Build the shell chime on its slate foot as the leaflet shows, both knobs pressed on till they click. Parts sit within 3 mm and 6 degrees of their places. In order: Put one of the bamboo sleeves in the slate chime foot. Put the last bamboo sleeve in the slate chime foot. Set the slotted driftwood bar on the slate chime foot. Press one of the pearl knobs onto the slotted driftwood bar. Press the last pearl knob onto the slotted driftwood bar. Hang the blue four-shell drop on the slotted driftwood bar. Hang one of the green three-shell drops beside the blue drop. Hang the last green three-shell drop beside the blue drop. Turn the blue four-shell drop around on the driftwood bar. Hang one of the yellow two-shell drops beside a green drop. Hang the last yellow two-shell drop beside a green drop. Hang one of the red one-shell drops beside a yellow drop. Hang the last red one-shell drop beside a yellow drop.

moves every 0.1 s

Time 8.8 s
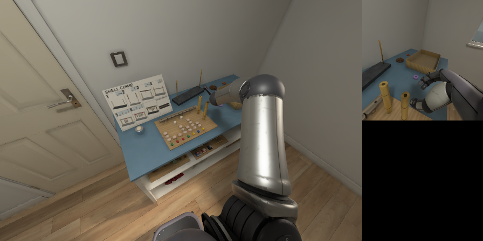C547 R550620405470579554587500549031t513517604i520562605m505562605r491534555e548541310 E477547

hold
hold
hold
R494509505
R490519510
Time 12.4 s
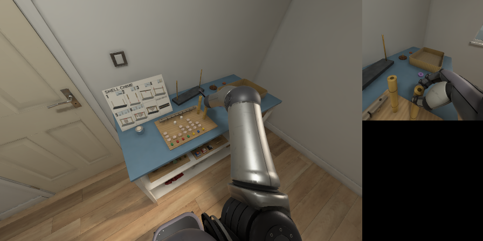C547 R546628412470579554587500549015t513523605i520550606m506553606r491535551e543551315 E477547

R500463497
R504460495500503500500t502505499i499497499
R512458492500508500500
R526457485500514500500
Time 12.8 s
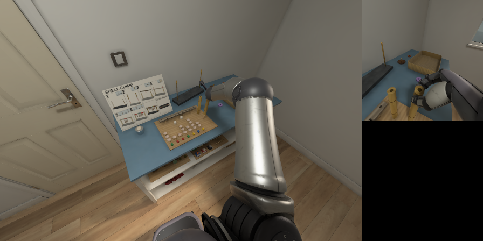C547 R547616411472579555589500546015t513523605i520550605m506553606r491535551e545543312 E477547

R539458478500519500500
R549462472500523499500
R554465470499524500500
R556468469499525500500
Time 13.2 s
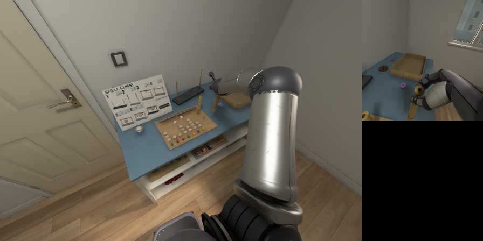C547 R562603403485579560597500524015t514523605i520550605m506552605r491535551e551534305 E477547

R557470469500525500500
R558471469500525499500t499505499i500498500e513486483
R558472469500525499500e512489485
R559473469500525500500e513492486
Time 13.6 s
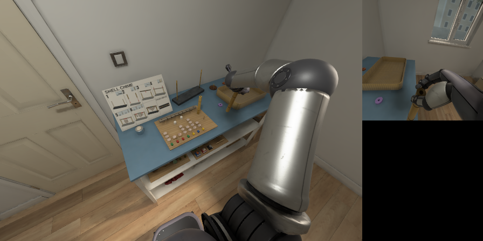C547 R582593394503579561600500496012t513525604i520549605m506551605r491535551e556528299 E477547

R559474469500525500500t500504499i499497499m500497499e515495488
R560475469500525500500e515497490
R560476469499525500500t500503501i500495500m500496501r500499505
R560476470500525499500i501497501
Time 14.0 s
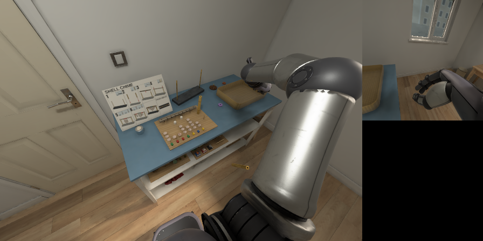C547 R602585383519579558595500468005t513529604i519546605m506548605r491535552e561526295 E477547

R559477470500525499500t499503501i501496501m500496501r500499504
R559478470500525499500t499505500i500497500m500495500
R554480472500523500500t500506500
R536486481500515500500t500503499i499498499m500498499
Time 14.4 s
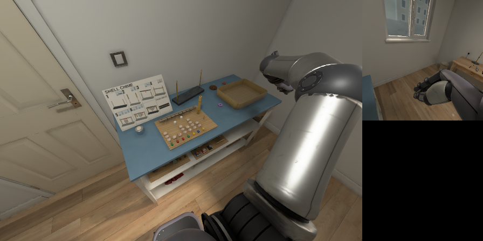C547 R623578374535579550582500443000t512533605i520542606m506543606r491534556e566529294 E477547

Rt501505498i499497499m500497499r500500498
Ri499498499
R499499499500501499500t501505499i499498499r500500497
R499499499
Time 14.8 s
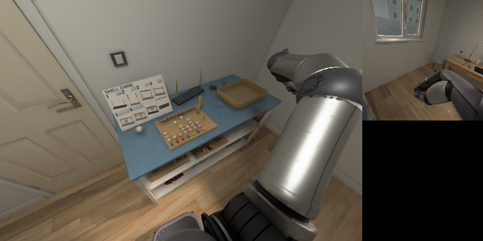C547 R627576371538579548578500437000t513535604i520542605m506542605r491534554e567530294 E477547

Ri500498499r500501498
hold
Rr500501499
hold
